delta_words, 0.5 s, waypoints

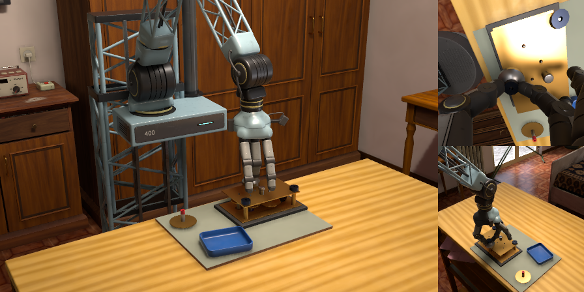R 82 596 1388, 0 100 0, 20 0 -98, 18, tips 0 -21 176, 30 94 176, 0 20 178, -30 94 176. Camera 699, 0 35 94, 100 1 0

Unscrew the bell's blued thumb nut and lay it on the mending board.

R right 1 ccw 54 close 15t500508497i500500500m500488496r500500500
